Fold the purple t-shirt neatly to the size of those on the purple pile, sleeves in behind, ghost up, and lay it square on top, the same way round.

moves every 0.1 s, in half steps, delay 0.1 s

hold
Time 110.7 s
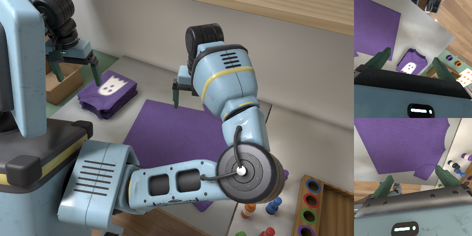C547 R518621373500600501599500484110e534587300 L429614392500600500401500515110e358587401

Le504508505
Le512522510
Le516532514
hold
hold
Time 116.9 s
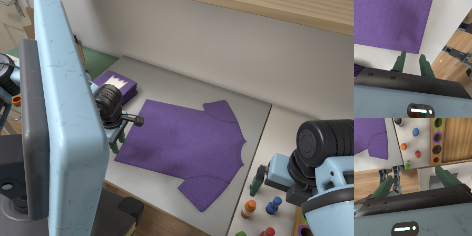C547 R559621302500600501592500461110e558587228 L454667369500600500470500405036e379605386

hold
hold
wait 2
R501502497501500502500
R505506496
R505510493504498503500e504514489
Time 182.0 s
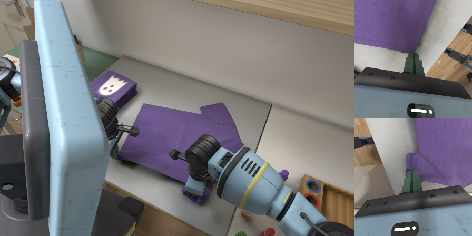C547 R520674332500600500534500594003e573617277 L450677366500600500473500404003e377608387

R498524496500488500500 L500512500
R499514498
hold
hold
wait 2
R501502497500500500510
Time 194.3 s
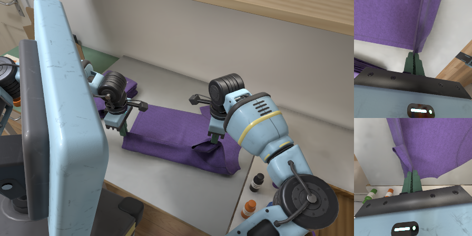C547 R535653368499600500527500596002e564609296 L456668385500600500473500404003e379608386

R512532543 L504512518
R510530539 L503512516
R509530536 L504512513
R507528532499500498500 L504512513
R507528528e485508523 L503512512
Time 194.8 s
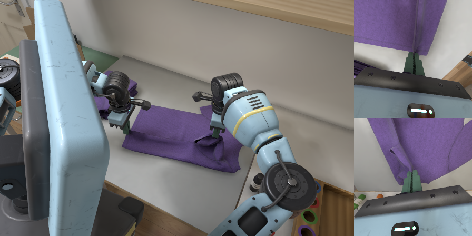C547 R539661379499600500527500596002e559613305 L457671389500600500473500404003e380610387

R506526526e486506518 L503510510e504500500
R506524522 L503508510e504500500
R506520517 L504506507e504500500
R503514510 L502506504
hold
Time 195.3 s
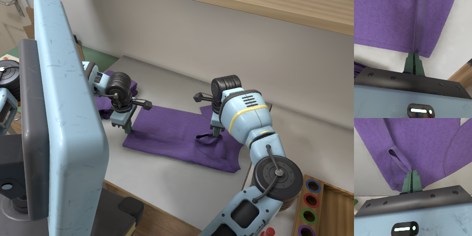C547 R540667385500600500527500596002e556615310 L458674392500600500473500404003e381611387

hold
hold
hold
hold
R502506504 L498500492
R504514507 L497498486
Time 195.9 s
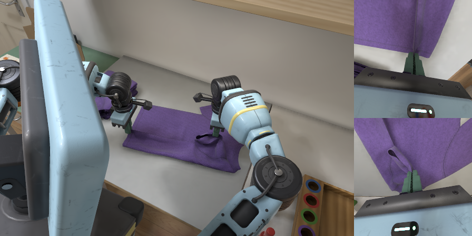C547 R540667385500600500527500596002e556616310 L458674392500600500473500404003e382611387

R503522510 L497500484
R503524510 L497502486
R503526510 L497506488
R502526508 L499510494
R501526506 L500516500
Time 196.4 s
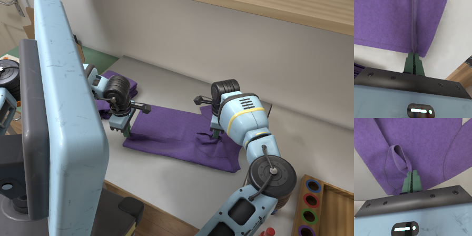C547 R541673388500600500527500596002e555618312 L457675388500600501473501404003e381611387

R501524506 L503520505
R500520504 L503520510
R501514502 L503516510
R501508502 L501510506
hold
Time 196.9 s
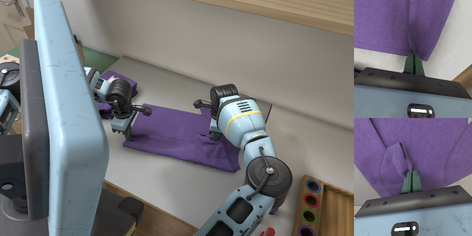C547 R541678389500600500527500596002e554622313 L458679390500600500473500404003e381613388

hold
hold
R501500502500500500510 L502500504500500500507
R503500505500500500516 L503500505500500500515
R504502507 L504502507
R502502508500500500508 L502500508500500500508
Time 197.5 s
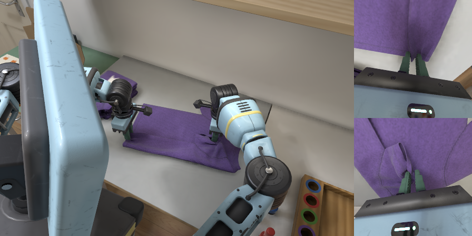C547 R542678390500600500527500596018e554622314 L458679391500600500473500404018e382614388

R502500508 L502500508
R501496506 L501496506
R500476504 L502478504
R501452502 L502456504
R499438503e494466501 L503444505
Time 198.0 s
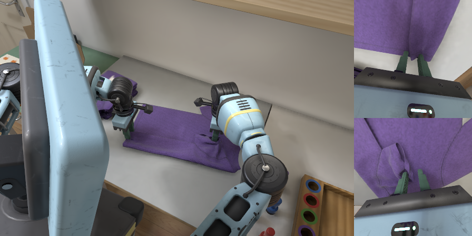C547 R542677391500600500527500596026e552621315 L458678392500600500473500404026e382613388

R496438502e490466503 L502444508
R494448505e487472506 L503452512
R492462506 L504466513
R492478506 L505480515
R494488505 L503488516
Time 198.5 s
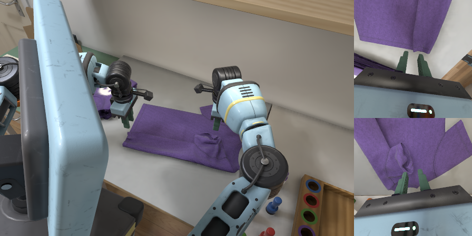C547 R541662392500600500527500596026e550614316 L459665395500600500473500404026e383608386

R495496503
hold
hold
hold
B504500500
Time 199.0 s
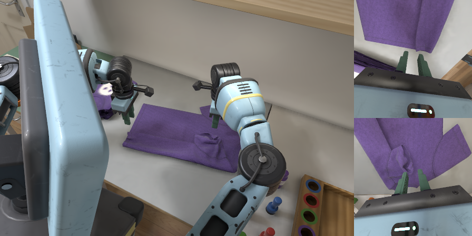C547 R540661393500600500527500596026e549613317 L460663397500600500473500404026e383607386

B515500500
B531500500
B545500501
B553501501
B556500501
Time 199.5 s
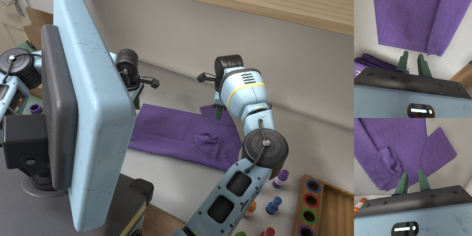C547 R545661406500600500527500596026e553613328 L465663410500600500473500404026e388607397

B553500500
B545500500
B532500500
B517500500
hold
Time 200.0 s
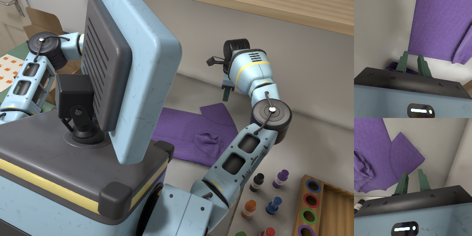C547 R554661429500600499527501596026e563613352 L474664433500600500473500404026e397607421

hold
hold
hold
hold
hold
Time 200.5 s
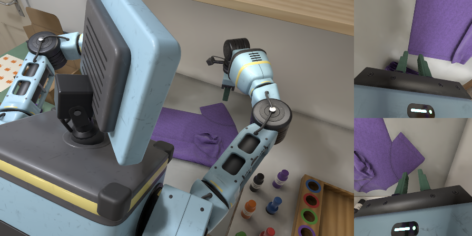C547 R554661429500600500527500596026e563613353 L474663432500600500473500404026e398607421

hold
R498506505 L496504500
R498514514 L490512503
R498522519 L486520503
R498528519 L486524503
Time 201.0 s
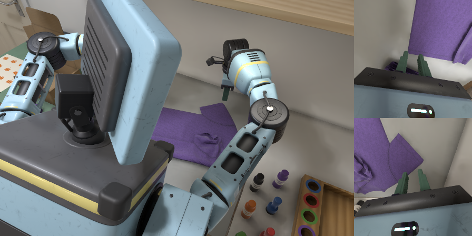C547 R554663431500600500527500596026e562614354 L473665432500600500473500404026e397608422

R497536517 L489530501
R496542515 L489536501
R497546513 L489542501
R498544510 L492542502
R498542505 L496538500
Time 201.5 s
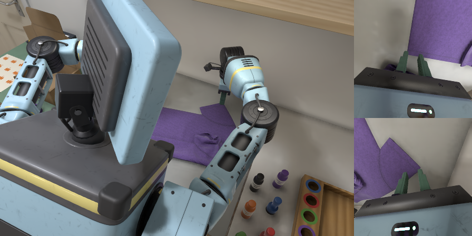C547 R553673435500600500527500596026e559620358 L470674433500600500473500404026e394612423

R499536503 L498532501
R500520500 L500518500
hold
R500500500 L500500500
hold
hold
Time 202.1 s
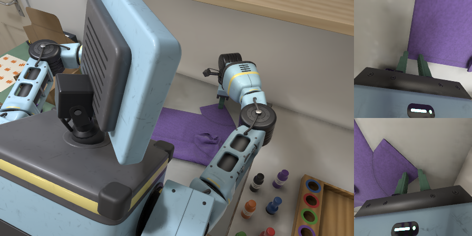C547 R553679435500600500527500596026e559624359 L469680433500600500473500404026e393616424

hold
hold
R499500498 L499500498
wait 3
R500504500 L500504500
R500510500 L502510499
R502512499 L502512499
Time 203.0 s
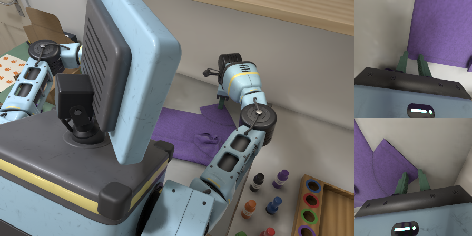C547 R553679435500600500527500596026e559624359 L469680433500600500473500404026e393616424

R502512499 L500510500
R500514500
Re498500501
L501506502
hold
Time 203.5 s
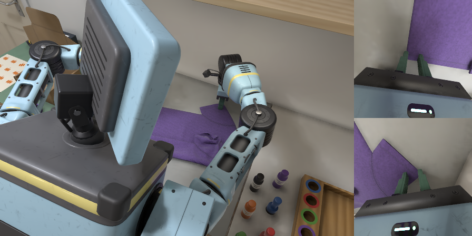C547 R553680435500600501527500596026e559624359 L469681433500600500473500404026e393617424

R502514499500500500495 L500504500500500500496
R501514497
R500514496497500499492 L499504498500500500495
R500514496
R500514496500500500497 L499506498500500500497
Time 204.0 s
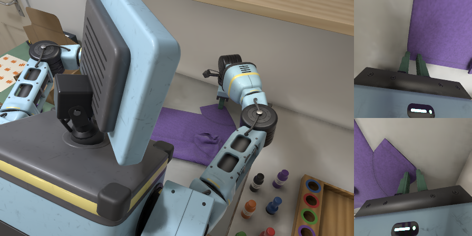C547 R553680435500600501527499596018e559624358 L469681432500600500473500404017e393617424

R499514494 L498506496
R499514494497498499495 L498504496498500501496
L497506495
R500512496498500501497 L498506496500500500497
R499512494
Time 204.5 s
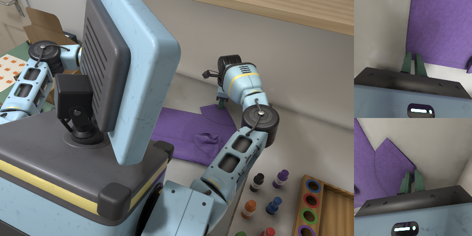C547 R553680434500600501527499596011e560623357 L469681431500600500473500404010e393617424

R499514494498500501497 L498506496500500500497
R499512494497500499500 L497506495
R499512494497500499505 L498506496498500501507
hold
hold
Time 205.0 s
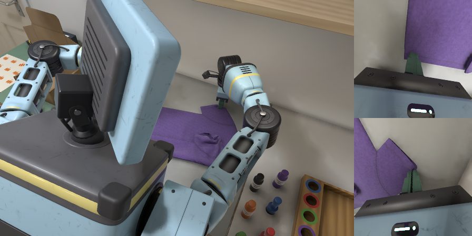C547 R552680433500600501527499596002e561623357 L469681430501600500473500404003e392616424

R500512496498500501495 L499506498501500502495
hold
hold
hold
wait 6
R501510497 L500498500
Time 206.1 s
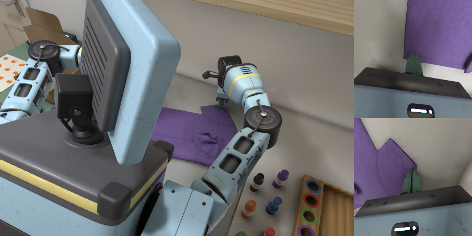C547 R552680433500600501527499596002e562623356 L469681430500600501473501404000e393616424

R501506497 L500492500498500501518
L501490502
L502492504500500500530
L502496504
hold
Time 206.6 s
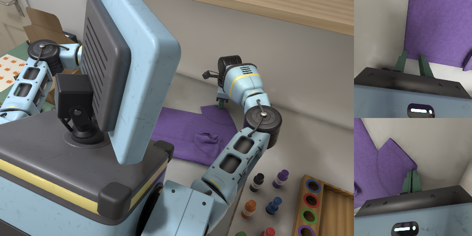C547 R552680433500600500527500596002e562623356 L469680431500600500473500404036e393616424

L501502502
hold
L500506500
L500510500
L500512500
L500510500
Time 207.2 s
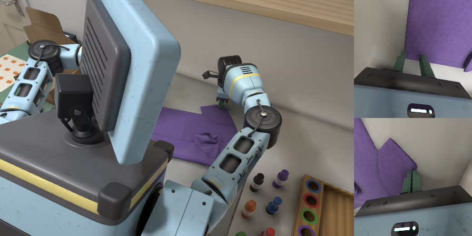C547 R552680433500600500527500596002e562623356 L469681431500600500473500404036e393616424

hold
L500506500
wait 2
L501506497500500500496
L500506496500500500490e500496500
Le498496501
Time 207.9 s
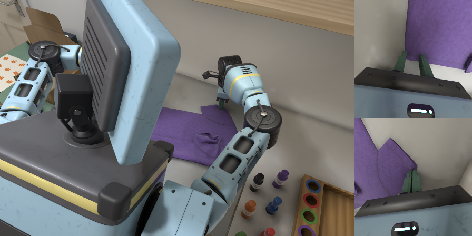C547 R552680433500600500527500596002e562623356 L469681430500600500473500404027e393617424

L499506498500500500497
L498506496
L498506496500500500496
L497506495
L497506495500500500495
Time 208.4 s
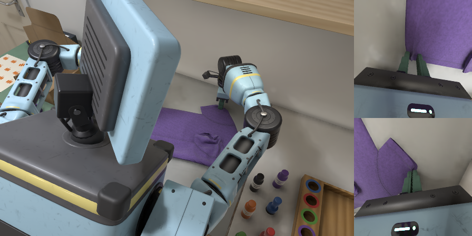C547 R552680432500600500527500596002e562623356 L468681429500600500473500404019e393616424

L497506495
L498506496500500500497
L497506495
L497506495500500500497
L497506495
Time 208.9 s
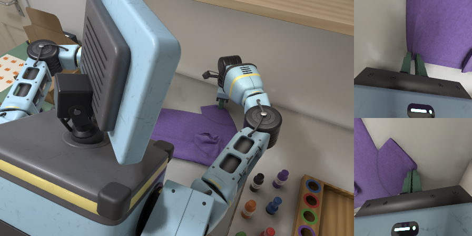C547 R552680432500600500527500596002e562623356 L468681428500600500473501404009e392616424

L497506495498500501497
L499506494
L499506494498500501504
L497506495500500500495
L498506496
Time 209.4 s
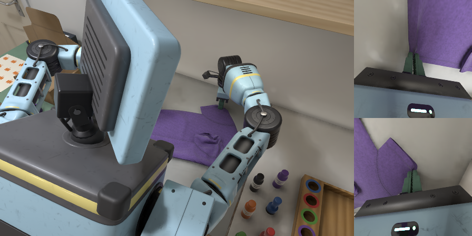C547 R552680432500600500527500596002e562623356 L468681427501600500473500404005e391616424

hold
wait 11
R501492497 L499500498
R500478496 L499494498
R499468494 L499492498
R496466491 L499492498
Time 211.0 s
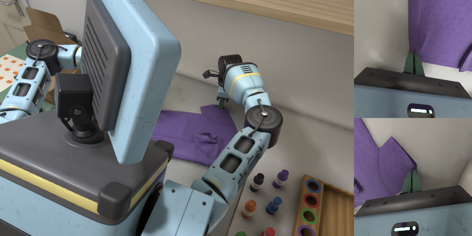C547 R552678432500600500527500596002e562622356 L468681427501600500473500404002e391615424

R496464487 L499492498
R496464482 L498492496
R496462478e517474480 L500492496
R493462472e515470477 L499490494
R493462468e519478475 L499490494
